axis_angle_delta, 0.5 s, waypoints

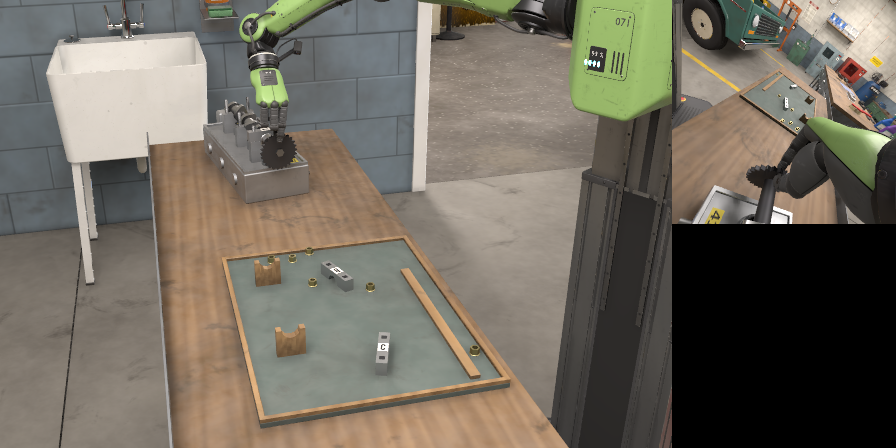R 348 -609 1015, 0 -1 -100, 47 88 -1, 0, tips 15 35 124, 17 56 125, 7 44 66, -10 41 58. Base. Camera 1291 679 1562, -59 -69 -43, -76 65 -1

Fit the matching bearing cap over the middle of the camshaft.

position: 0.0 0.0 0.0; rotation: 0.91 0.40 -0.08 0.6; gripper: 0.9; thumb: 0.0 -0.5 0.0; index: -0.2 0.8 0.0; middle: 0.0 -0.2 0.5; ring: 0.0 -0.1 0.8
base: 0.0 0.0 0.0
